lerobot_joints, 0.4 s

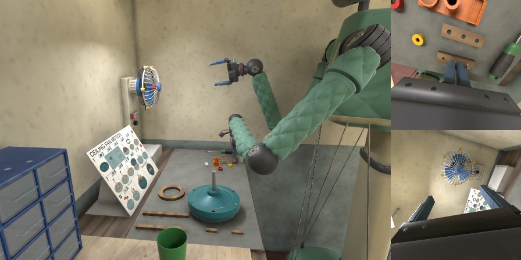R joints 19 -7 -28 134 -21 -76 78, 701 1 1346, 98 11 -17, -10 -42 -90, 110. L joints 39 21 -72 104 44 -96 -93, 586 -65 871, 0 -1 -100, 25 -97 1, 8. Torso joints 900. Base. Camera 401 1270 1403, 30 -92 -27, -95 -31 0
{"right_j1.pos": 18.8, "right_j2.pos": -6.6, "right_j3.pos": -27.5, "right_j4.pos": 134.1, "right_j5.pos": -21.3, "right_j6.pos": -75.7, "right_j7.pos": 78.2, "right_grip.pos": 100, "left_j1.pos": 39.1, "left_j2.pos": 21.0, "left_j3.pos": -71.9, "left_j4.pos": 104.2, "left_j5.pos": 43.6, "left_j6.pos": -95.9, "left_j7.pos": -92.7, "left_grip.pos": 7, "t1.pos": 900.0, "forward.pos": 0.0, "left.pos": 0.0, "turn_left.pos": 0.0}

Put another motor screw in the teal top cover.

{"right_j1.pos": 18.8, "right_j2.pos": -6.6, "right_j3.pos": -27.5, "right_j4.pos": 134.1, "right_j5.pos": -21.3, "right_j6.pos": -75.7, "right_j7.pos": 78.2, "right_grip.pos": 100, "left_j1.pos": 39.9, "left_j2.pos": 21.2, "left_j3.pos": -71.3, "left_j4.pos": 105.8, "left_j5.pos": 44.6, "left_j6.pos": -97.6, "left_j7.pos": -92.1, "left_grip.pos": 0, "t1.pos": 900.0, "forward.pos": 0.0, "left.pos": -0.1, "turn_left.pos": 0.0}
